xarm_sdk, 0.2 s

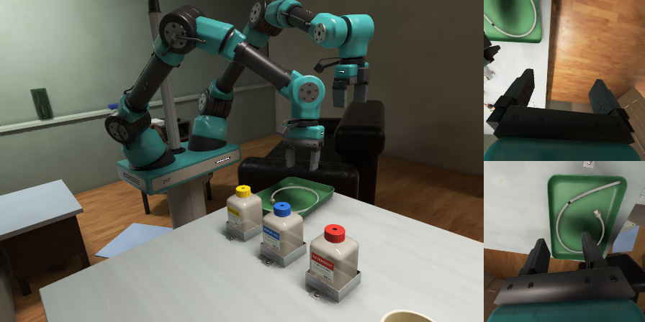R 697 -38 136, 4 -16 -99, -96 -27 0, 56. L 717 172 275, 0 0 -100, 7 100 0, 94. Camera 1158 -673 433, -70 63 -34, 69 72 -7
right.set_servo_cartesian([697.0, -37.9, 136.4, 179.8, -9.3, -74.5])
right.set_gripper_position(502)
left.set_servo_cartesian([717.4, 171.6, 275.0, -180.0, 0.0, 175.8])
left.set_gripper_position(850)

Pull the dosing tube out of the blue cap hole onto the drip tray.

right.set_servo_cartesian([683.1, -37.6, 174.6, 179.5, -9.3, -74.4])
